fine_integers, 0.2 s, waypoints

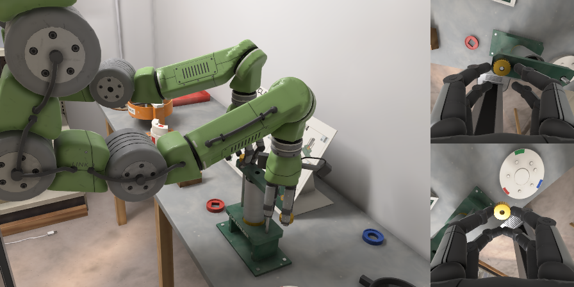R 475 -222 231, 0 0 -100, -69 -72 0, 23, tips 19 -19 146, 18 20 147, -18 6 141, -18 -6 142. L 509 -4 246, -1 -1 -100, 19 -98 1, 37, tips 18 26 146, 18 -26 146, -18 -26 147, -18 26 147. Base. Camera 23 -776 756, 42 78 -46, 89 -46 2
47535,-22215,23124,29124,-11755,5,2309,1879,-1932,14632,1842,1977,14653,-1842,556,14126,-1842,-585,14155,50911,-445,24568,31211,2920,-141,3660,1829,2634,14626,1842,-2626,14639,-1842,-2583,14661,-1842,2552,14665,0,0,0

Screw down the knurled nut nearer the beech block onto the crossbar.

47592,-22195,23174,29169,-11626,6,826,1872,-170,13938,1742,-559,13626,-1842,-400,13674,-1842,311,13755,51305,-1290,24557,29523,10594,-156,3715,1874,2698,14624,1842,-2678,14696,-1842,-2479,14612,-1842,2452,14624,8,-4,0
